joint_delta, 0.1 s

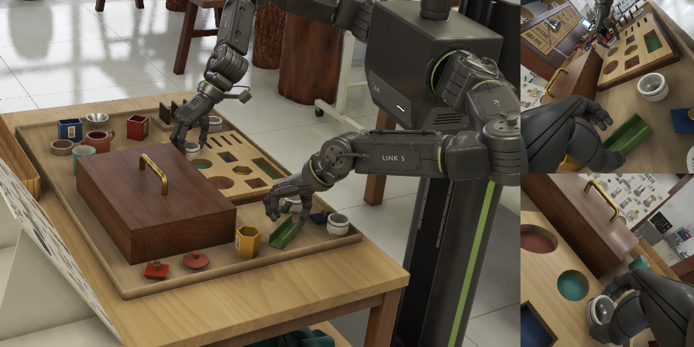R joints 106 43 -124 113 52 -44 70, 532 -133 846, 1 -2 -100, 94 35 0, 38, tips 13 14 105, 20 65 105, 5 65 105, -9 36 47, -19 35 43. L joints 105 73 -123 127 76 -36 11, 431 212 849, 0 0 -100, -68 73 0, 39, tips 13 -14 105, 20 -65 105, 5 -65 105, -8 -34 56, -18 -32 50. Torso joints 642. Base. Camera 978 1397 1614, -33 -82 -46, -94 33 9

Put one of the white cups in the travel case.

R502499501500503499499502t500500500i500501500m500501500r500500500l500500500 L484496496495480515508499t500498500i500501500m500502500r500500500l500500500
